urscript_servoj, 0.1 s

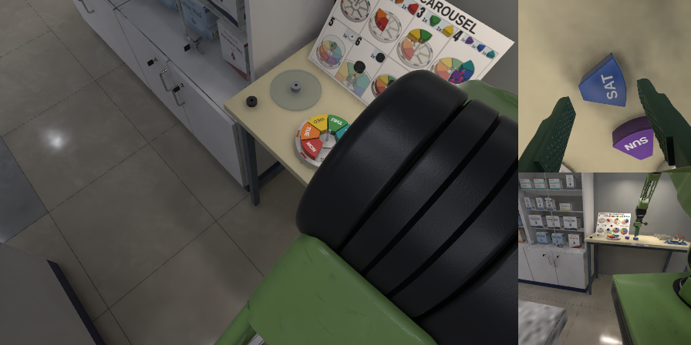R joints 12 46 92 0 41 116, 910 -182 846, 0 0 -100, -78 63 0, 64. Torso joints 580. Base. Camera 469 -68 1596, 36 26 -90, 53 -84 -3
servoj([0.2113, 0.8096, 1.6121, 0.0024, 0.7219, 2.0332])
rq_move(99)
set_torso([0.580])
set_base([0.000, 0.000, 0.0000])

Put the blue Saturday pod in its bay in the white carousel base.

servoj([0.2121, 0.8291, 1.6179, 0.0018, 0.6971, 2.0331])
